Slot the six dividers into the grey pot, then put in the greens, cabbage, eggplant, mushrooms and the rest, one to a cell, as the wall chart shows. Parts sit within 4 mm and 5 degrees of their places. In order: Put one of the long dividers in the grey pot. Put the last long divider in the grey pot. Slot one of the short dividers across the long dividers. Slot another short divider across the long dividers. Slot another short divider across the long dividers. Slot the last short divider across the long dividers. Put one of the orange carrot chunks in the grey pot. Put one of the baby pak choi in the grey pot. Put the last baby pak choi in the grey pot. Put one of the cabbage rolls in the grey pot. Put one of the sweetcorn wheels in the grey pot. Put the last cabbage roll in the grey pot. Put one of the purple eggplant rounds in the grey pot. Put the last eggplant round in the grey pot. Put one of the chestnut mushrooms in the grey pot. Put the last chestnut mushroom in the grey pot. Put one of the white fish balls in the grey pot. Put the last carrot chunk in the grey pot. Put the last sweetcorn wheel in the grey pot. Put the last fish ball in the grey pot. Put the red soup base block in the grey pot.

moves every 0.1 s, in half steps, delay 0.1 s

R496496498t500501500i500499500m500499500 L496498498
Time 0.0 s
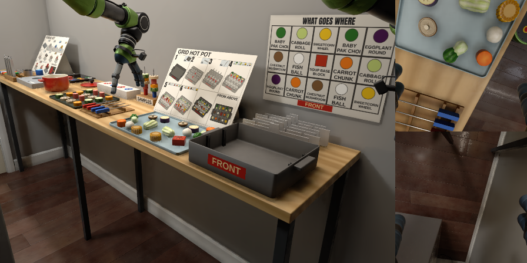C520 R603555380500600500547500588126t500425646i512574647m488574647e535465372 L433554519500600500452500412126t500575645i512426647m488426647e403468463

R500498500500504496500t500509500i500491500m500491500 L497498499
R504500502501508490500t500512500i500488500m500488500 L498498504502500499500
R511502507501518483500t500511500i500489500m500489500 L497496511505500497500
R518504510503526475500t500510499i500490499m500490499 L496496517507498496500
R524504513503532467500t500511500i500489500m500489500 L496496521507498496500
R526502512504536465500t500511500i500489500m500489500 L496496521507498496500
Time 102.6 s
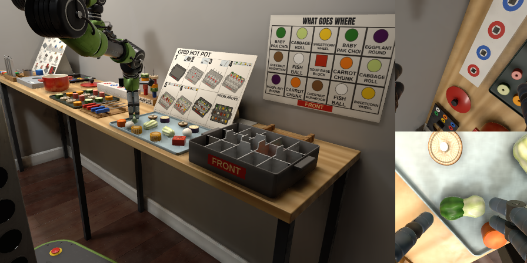C520 R436580521500600500525500403063t500459646i512540647m488540647e418494426 L382527635517584551464554424126t500575645i512426647m488426647e346477540

R503514489
R501512490t500499500
hold
hold
hold
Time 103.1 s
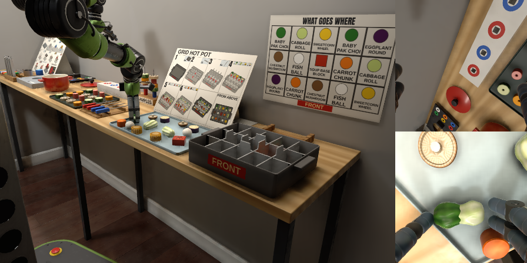C520 R437583520500600501525500403062t500460645i512539647m488539647e418494426 L382527635517584552464554424126t500575645i512426647m488426647e346477540

R500506496t500504501i500496500m500496500
Rt500505501i500495500m500495500
Ri500495500m500495500
Rt500505500i500495500m500495500
Rt500505500i500495500m500495500
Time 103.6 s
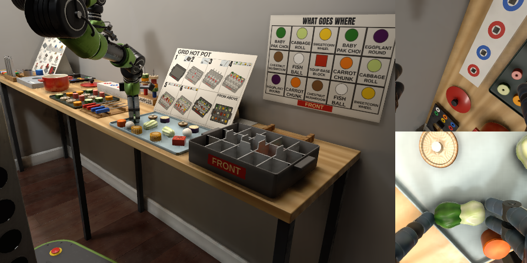C520 R437583520500600501525501403057t500461646i512535647m488535647e418494426 L382527635517584551464554424126t500575645i512426647m488426647e346477540

Ri500494500m500494500
Rt500501500i500494500m500494500
Rt500502499i500498499m500498499
Rt500505499
hold
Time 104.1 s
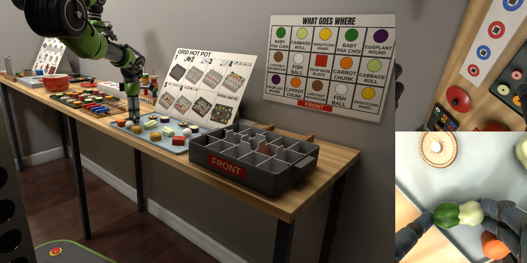C520 R437583520500600501525501403053t500460645i512530647m488530647e418494426 L382527635517584551464554424126t500575645i512426647m488426647e346477540

Ri500498500m500498500
hold
hold
hold
hold
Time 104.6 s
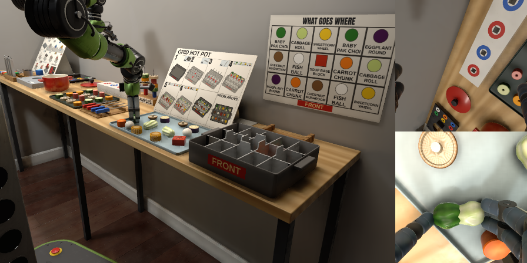C520 R437584520500600501525501403053t500461645i512530647m488530647e418494426 L382527635517584551464554424126t500575645i512426647m488426647e346477540

hold
hold
hold
hold
R500476496
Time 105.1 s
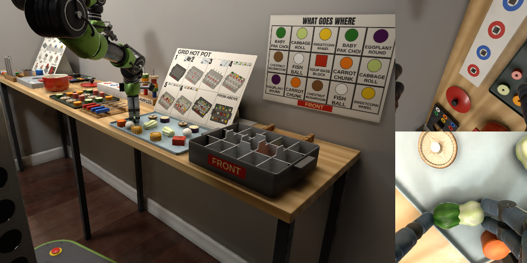C520 R437584520500600501525501403052t500461645i512530647m488530647e418494426 L382527635517584551464554424126t500575645i512426647m488426647e346477540

R504446495
R523418488500504500500
R547406473500508500500
R573412455502512499500
R594422442502516499500
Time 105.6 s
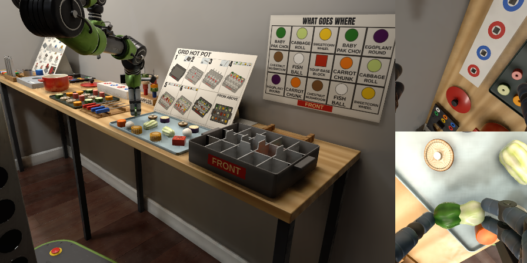C520 R440574518500600501523501403052t500462645i512531647m488531647e416494422 L383527635517584551464554424126t500575645i512426647m488426647e346477540

R606444435500526500500
R609464433500538500500
R609484433497546499500
R607494434497550499500
R609498433497550499500
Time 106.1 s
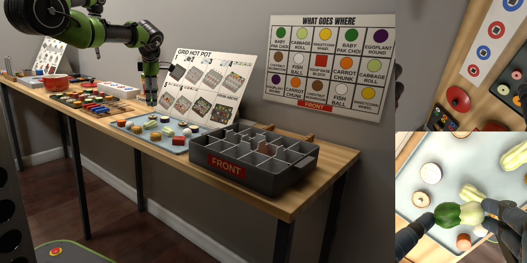C520 R459563507500600502505502400052t500462645i512531647m488531647e409493420 L383527635517584551464554424126t500575645i512426647m488426647e346477540

R612498431497550499500
R618500428499550498500
R623500425499550498500
R626500423499546498500
R628500421497544499500
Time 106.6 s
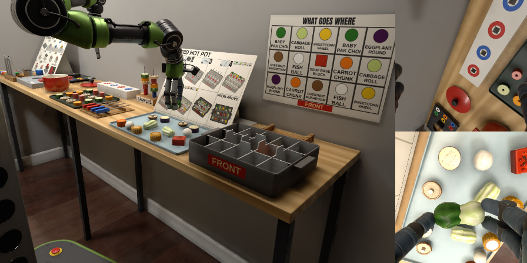C520 R482563494499600501471501404052t500462645i512531647m488531647e407493426 L382527635517584551464554424126t500575645i512426647m488426647e346477540

R628500421497540499500
R628500421497538499500
R628500421499536498500
R628500421499536498500
R628498421499536498500
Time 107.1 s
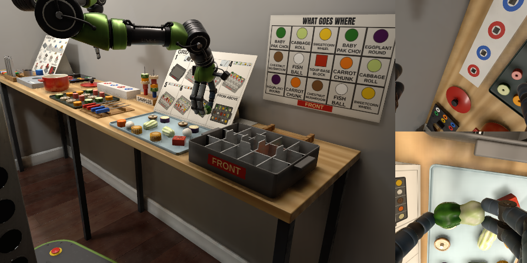C520 R507563479499600501446500416052t500462645i512531647m488531647e417495434 L383527635517584551464554424126t500575645i512426647m488426647e346477540

R621502426499534498500
R595516441499526498500
R563530461499518498500
R531528478
hold
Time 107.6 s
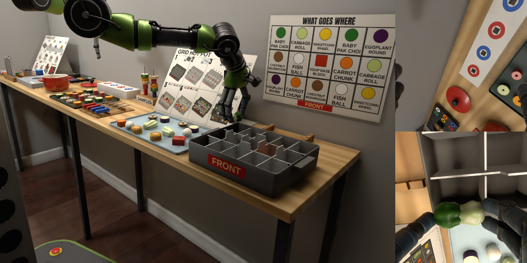C520 R528565466499600501430500429052t500462645i512531647m488531647e432494438 L383527635517584551464554424126t500575645i512426647m488426647e346477540

hold
R499500498499500498500
hold
hold
R499502498
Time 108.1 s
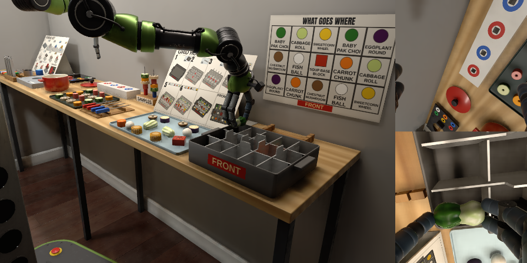C520 R530567465500600500429500430052t500462645i512531647m488531647e434494438 L383527635517584551464554424126t500575645i512426647m488426647e346477540

R499506498
hold
hold
hold
hold
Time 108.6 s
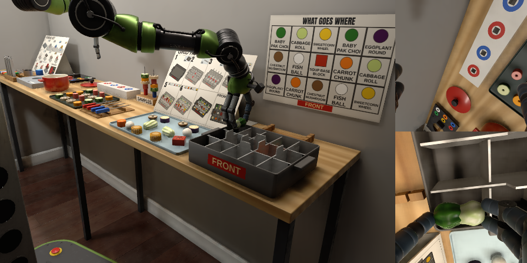C520 R530568465500600500429500430052t500462645i512531647m488531647e434494438 L383527635517584552464554424126t500575645i512426647m488426647e346477540

R497504499500502500500
R494508499t500503500
R494508499t500501500i500499500m500499500
Rt500499500i500501500m500501500
Rt500498500i500502500m500502500
Rt500497500i500504500m500504500
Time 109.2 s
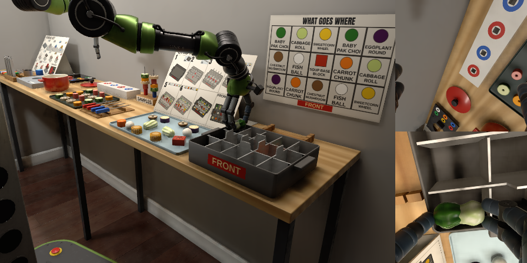C520 R530570465500600500428500430054t500461645i512532647m488531647e434494438 L383527635517584552464554424126t500575645i512426647m488426647e346477540

Rt500495500i500506500m500506500
Rt500498500i500507500m500508500
Rt500501500
hold
hold
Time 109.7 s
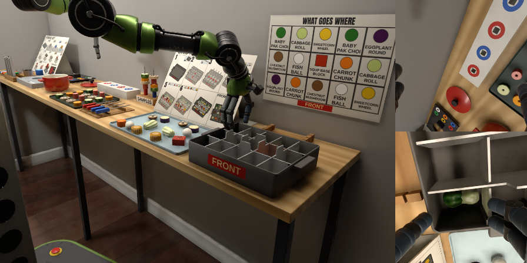C520 R530570465500600500428500430064t500459645i512539647m488540647e434494438 L383527635517584551464554424126t500575645i512426647m488426647e346477540

Rm500500499
hold
R497498499
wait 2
R491472501500496500500
R482448504500490500500t500496500i500504499m500504500
R464446510500476500500
R447464516500464500500
R433484520500454500500i500502500
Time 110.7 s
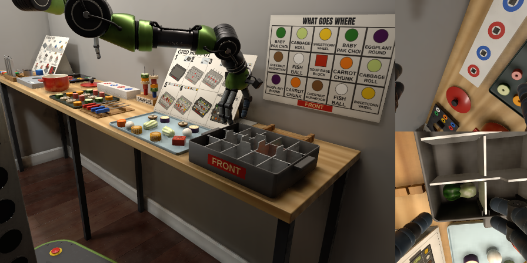C520 R527564466500600500431500427068t500457645i512542646m488542646e431494438 L383527635517584552464554424126t500575645i512426647m488426647e346477540

R426494522500450500500
R426498522500450500500
R428500523501450502500
R431500521501450502500
R434500519501448502500
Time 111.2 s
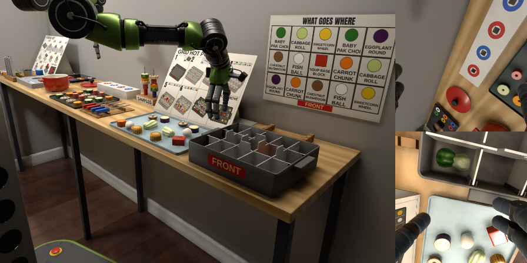C520 R514562470501600499458500409071t500456645i512544646m488543646e423495436 L383527635517584551464554424126t500575645i512426647m488426647e346477540

R439498519500448500500
R445498517501448502500
R451498516501450502500
R456500513501450502500
R461500510501450502500
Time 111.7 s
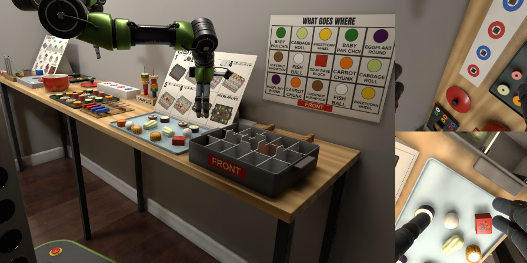C520 R502562474500600500492500400071t500456645i512544646m488543646e418495435 L383527635517584552464554424126t500575645i512426647m488426647e346477540

R466500509500448500500
R472498508500448500500
R474498507500448500500
R475498506501450502500
R472502508501450502500
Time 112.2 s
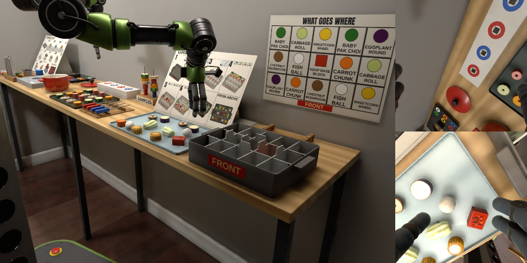C520 R496562476501600500527499404071t500456645i512544646m488543646e418495435 L383527635517584551464554424126t500575645i512426647m488426647e346477540

R458512512501450502500
R439524519501452502500
R415542526500460500500
R399556531500470500500
R403558529500480500500
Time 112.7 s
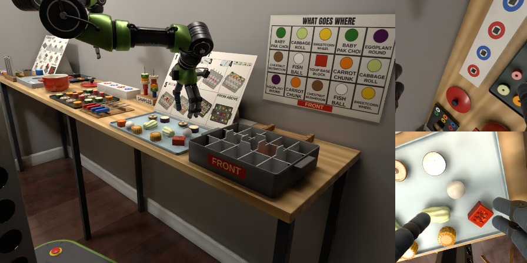C520 R487566479500600500557500418071t500456645i512544646m488543646e417495434 L383527635517584551464554424126t500575645i512426647m488426647e346477540

R418548522501486502500
R447530514
hold
R489506502
hold
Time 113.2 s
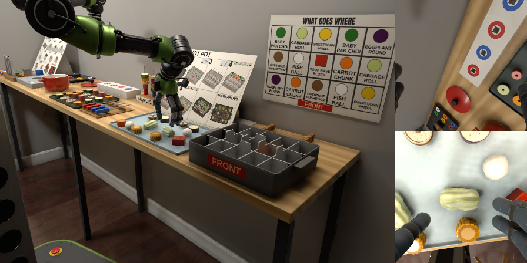C520 R472574484500600500565500424071t500456645i512544646m488543646e411494431 L382527635517584551464554424126t500575645i512426647m488426647e346477540

hold
hold
R499518498499496498500
R500538500501494497500
R500552500
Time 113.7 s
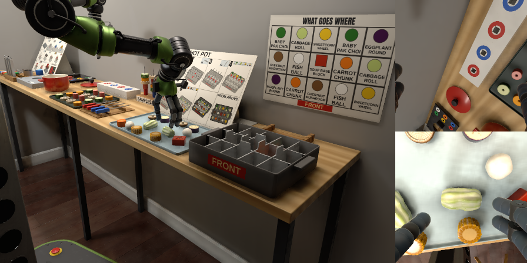C520 R472576484500600500566500424071t500456645i512544646m488543646e411494430 L383527635517584551464554424126t500575645i512426647m488426647e346477540

R500552500500496500500t500505500i500496500m500495500
R500540500i500489500
R499524498t500505500m500495500
Rt500505500i500495500m500495500
R498504497t500505500i500497500m500495500
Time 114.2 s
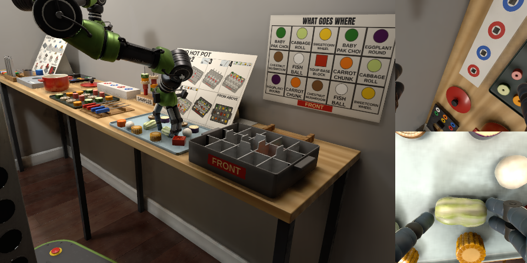C520 R472584484500600500567500426058t500461645i512535646m488538646e414495432 L383527635517584551464554424126t500575645i512426647m488426647e346477540

Rt500505500m500495500
R499500498t500502500i500497500m500499500
hold
Rt500502500i500495500m500499500
Rm500499500
R499494498
R499470498
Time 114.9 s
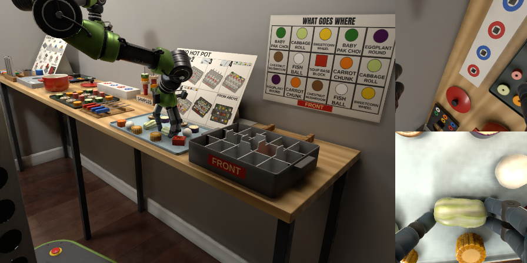C520 R472584484500600500567500426054t500463645i512534647m488534646e414495432 L383527635517584551464554424126t500575645i512426647m488426647e346477540

R502440496
R521416480500504500500
R543406459500510500500
R567410438500518500500
R585422424500524500500
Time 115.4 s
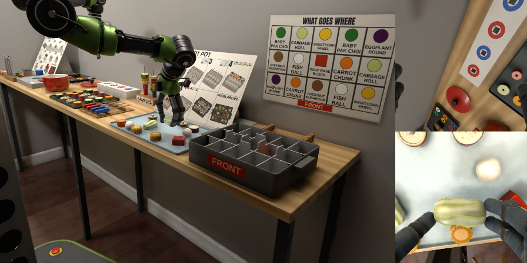C520 R476572481500600500565500424054t500463645i512534647m488534646e412494431 L382527635517584551464554424126t500575645i512426647m488426647e346477540

R588446422500534500500
R584468427500542500500
R576486432498548501500
R572494437497552499500
R569498437497552499500
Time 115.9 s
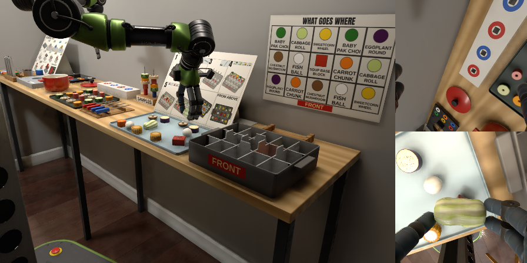C520 R492563467500600501544501410054t500463645i512534647m488534646e415495435 L383527635517584551464554424126t500575645i512426647m488426647e346477540

R567498438499552498500
R571498435499552498500
R574498433499552498500
R583498428499552498500
R588498422500552500500
